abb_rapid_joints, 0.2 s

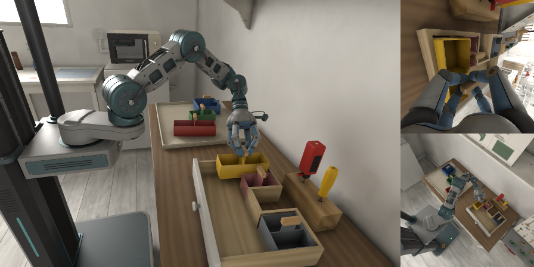R joints 21 -41 51 84 68 48 110, 603 -167 130, -12 -70 -70, -75 -40 53, 12, tips 0 -10 155, 18 0 155, 0 21 156, -12 0 156. Torso joints 571. Base. Camera 266 -742 562, 25 84 -49, 97 -26 5
MoveAbsJ [21.2,-40.8,51.0,84.4,67.7,47.9,109.8], vmax, fine, tool0;
g_MoveTo 11.9;
Set_thumb [0.0,-9.8,154.8];
Set_index [18.3,0.0,155.4];
Set_middle [0.0,21.2,155.5];
Set_ring [-11.7,0.0,155.9];
Set_torso [570.7];
Set_base [0.0,0.0,0.0];

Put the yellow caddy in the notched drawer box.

MoveAbsJ [21.2,-40.7,53.4,83.5,66.0,47.2,111.9], vmax, fine, tool0;
g_MoveTo 0.0;
Set_thumb [-1.0,11.3,139.9];
Set_index [-20.7,-2.0,124.4];
Set_middle [-2.0,-15.8,128.5];
Set_ring [26.3,-2.0,124.9];
